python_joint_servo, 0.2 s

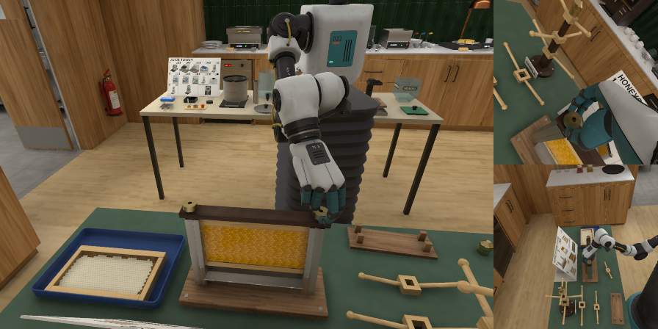R joints 42 3 89 12 -95 -11, 605 -221 249, 0 0 -100, 97 26 0, 22, tips 14 28 124, 24 65 125, 7 65 125, -9 40 60, -21 39 54. Torso joints 414. Base. Camera 1013 -395 599, -86 7 -50, 9 100 -2
arm.servo_j([0.727, 0.048, 1.561, 0.204, -1.652, -0.195])
arm.gripper.move(0.022)
arm.move_thumb(0.014, 0.028, 0.124)
arm.move_index(0.024, 0.065, 0.125)
arm.move_middle(0.007, 0.065, 0.125)
arm.move_ring(-0.009, 0.040, 0.060)
arm.move_little(-0.021, 0.039, 0.054)
torso.move(0.414)
base.move(0.000, 0.000, 0.000)

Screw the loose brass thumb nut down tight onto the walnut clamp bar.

arm.servo_j([0.715, -0.099, 1.521, -0.255, -1.601, 0.216])
arm.gripper.move(0.007)
arm.move_thumb(0.018, 0.049, 0.117)
arm.move_index(0.023, 0.057, 0.123)
arm.move_middle(0.006, 0.057, 0.122)
arm.move_ring(-0.010, 0.041, 0.057)
arm.move_little(-0.021, 0.040, 0.052)
